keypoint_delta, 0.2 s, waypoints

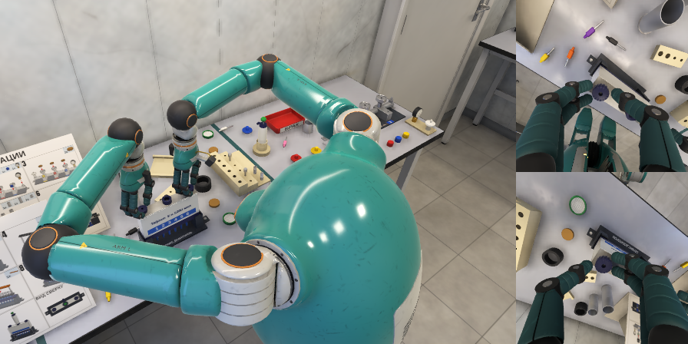R -159 753 758, 0 100 0, -33 0 -95, 27, tips 0 -22 146, 12 21 147, -12 21 147. L -272 751 673, 0 100 -1, 32 1 95, 26, tips 0 22 146, 12 -21 147, -12 -21 146. Base. Camera 924, 3 67 74, 100 -4 0

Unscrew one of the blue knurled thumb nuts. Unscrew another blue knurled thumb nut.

R500500500522500490477500510t500500500i500501500m500501500 L501500499515500486484500516t500500500i500500500m500499500 B500500500
